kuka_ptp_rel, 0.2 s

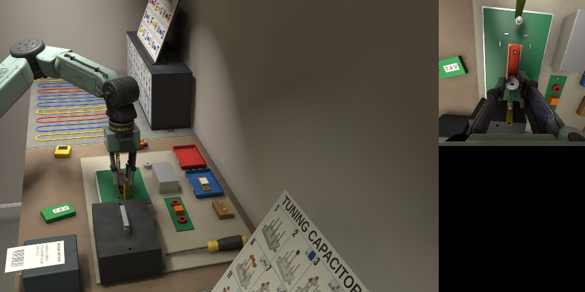R joints -66 106 81 125 -108 -88 25, 608 7 94, 0 0 -100, 100 8 0, 23. Torso joints 617. Base. Camera 473 -1078 750, 31 84 -45, 95 -31 7

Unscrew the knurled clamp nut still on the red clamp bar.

PTP_REL {A1 -0.27, A2 1.93, A3 0.88, A4 -0.07, A5 -1.10, A6 1.79, A7 -24.20}
GRIP(14.9)
